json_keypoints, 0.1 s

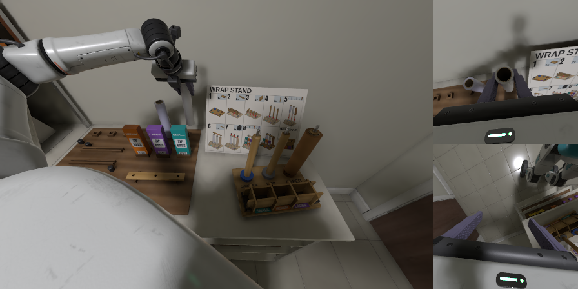R 340 -390 311, 0 0 -100, 0 100 0, 128. L 539 465 261, 55 33 -77, 51 -86 0, 39. Base. Head 34 45. Camera 138 45 526, 59 39 -71, 56 -83 0
{"right": {"points": [340.4, -390.0, 431.3, 340.3, -464.0, 311.3, 340.3, -316.0, 311.3]}, "left": {"points": [473.0, 426.1, 352.9, 554.2, 440.1, 260.8, 524.1, 490.7, 260.8]}, "base": [0.0, 0.0, 0.000], "head": [0.593, 0.786]}

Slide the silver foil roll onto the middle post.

{"right": {"points": [340.1, -390.2, 431.4, 340.1, -464.1, 311.3, 340.1, -316.1, 311.4]}, "left": {"points": [472.3, 391.8, 393.9, 553.5, 403.7, 301.8, 526.0, 453.8, 301.8]}, "base": [-0.1, 0.0, 0.000]}
